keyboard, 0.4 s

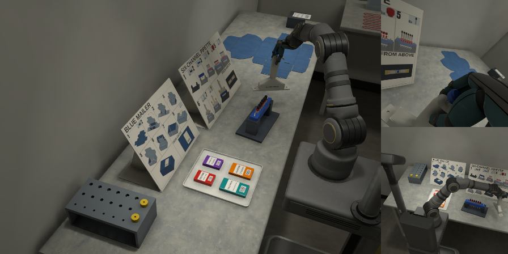R 394 765 1425, -20 98 -2, -11 0 99, 17, tips 13 23 104, 20 52 105, 5 53 105. Base. Camera 991, 1 63 78, 100 -2 0

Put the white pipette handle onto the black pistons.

> a41 r27 s39 q16 x15
